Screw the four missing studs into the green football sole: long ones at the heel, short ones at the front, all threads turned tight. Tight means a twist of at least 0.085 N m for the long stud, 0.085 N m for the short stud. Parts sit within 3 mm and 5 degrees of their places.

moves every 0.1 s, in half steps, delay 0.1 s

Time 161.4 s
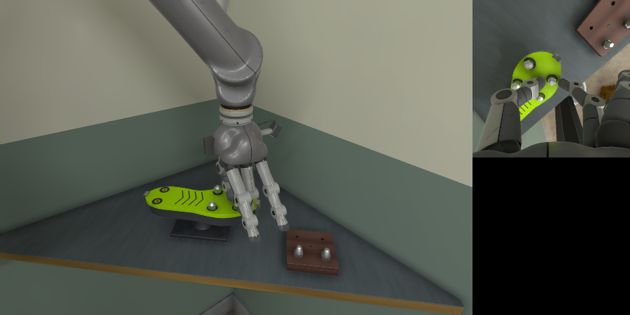C527 R499590373500600500546500411024t500476675i530623658m500523678r470624658e432451353

Rt500503500i500502499m500497500r500501499
Rt500505500m500496500
Rt500505500
R500500500500502500500t500505500m500496500
Rt500505500m500496500
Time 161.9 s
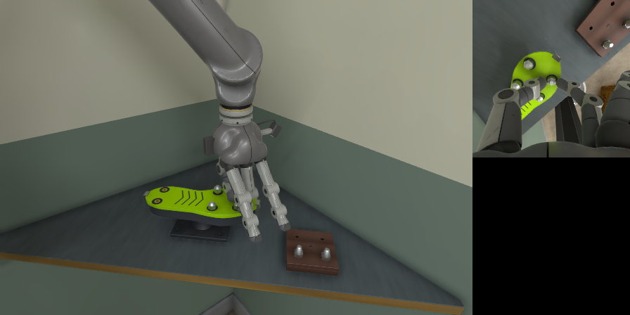C527 R499590372500600500545500411016t500480676i530624658m500519678r470625657e432451353

Rt500505500m500496500
R500502500500502500500t500505500m500501500
R500504500500506500500t500502499m500497499r500499501
R502506499500508500500t500504498i500498501m500492497r500495504
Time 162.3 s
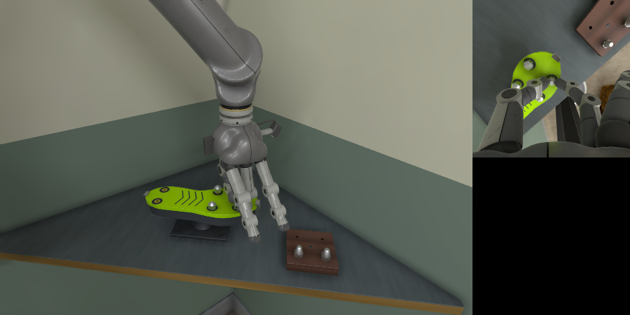C527 R499590373500600500544500410010t500484676i530624658m500518678r470625657e432451353

R500508497500506500500t500503498i500496503r500493506
R500510497500510500500t500504499i500497503r500492506
R500510500500526500500t500504499i500499500r500493505
R500510500498544501500r500495504
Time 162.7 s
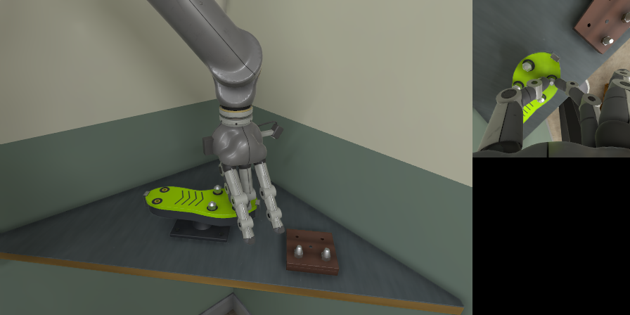C527 R499591372500600501536501407009t500484675i530616664m500517677r470617663e432452354

R500510500498554501500
R500510500499552498500
R502510499499532498500
hold
